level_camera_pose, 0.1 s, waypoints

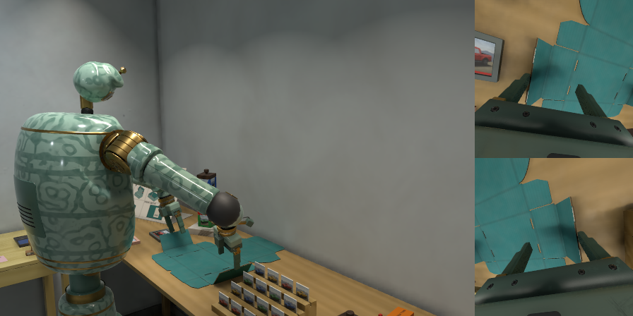R -38 615 1460, 3 95 32, 57 24 -78, 91. L -265 616 1770, 30 95 -6, 58 -23 -78, 91. Base. Camera 1459, 0 17 99, 100 1 0
R491654615503595532557524422091 L434654692530595494558477422091 B500500500

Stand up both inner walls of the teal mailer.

R489654617507596527558518420098 L436654690526596498559482421098
